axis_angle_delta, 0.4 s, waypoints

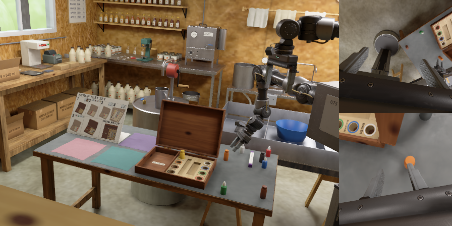R 216 -619 106, 55 -17 -82, -30 -95 0, 49. L 452 -70 654, 0 0 -100, 0 -100 0, 110. Base. Camera 1311 874 924, -38 -87 -32, -92 38 6

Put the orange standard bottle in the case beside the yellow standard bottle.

right position: -1.8 -3.2 -2.0
left position: 0.0 0.0 0.0
